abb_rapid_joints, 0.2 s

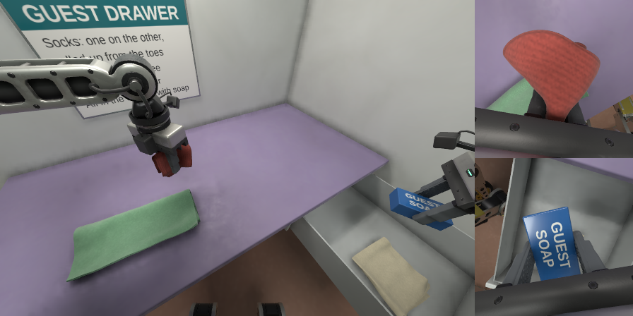R joints 98 103 -93 124 -82 85 -36, 302 -394 937, 11 18 -98, 85 -53 0, 51. L joints 105 45 -100 112 -80 87 40, 405 167 957, 0 0 -100, -42 -91 0, 16. Torso joints 370. Base. Head 0 43. Camera 123 0 1249, 73 0 -68, 0 -100 0
T_ROB_R: MoveAbsJ [97.8,102.7,-93.0,124.0,-81.6,85.0,-36.4], vmax, fine, tool0;
T_ROB_R: g_MoveTo 51.1;
T_ROB_L: MoveAbsJ [105.0,45.3,-100.0,111.8,-80.0,86.9,40.2], vmax, fine, tool0;
T_ROB_L: g_MoveTo 16.1;
Set_torso [370.3];
Set_base [0.0,0.0,0.0];
Set_head [0.0,43.0];

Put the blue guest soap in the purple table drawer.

T_ROB_R: g_MoveTo 41.1;
T_ROB_L: MoveAbsJ [105.0,45.3,-100.0,111.8,-80.0,86.9,39.8], vmax, fine, tool0;
T_ROB_L: g_MoveTo 8.0;
Set_base [0.0,0.0,-1.0];
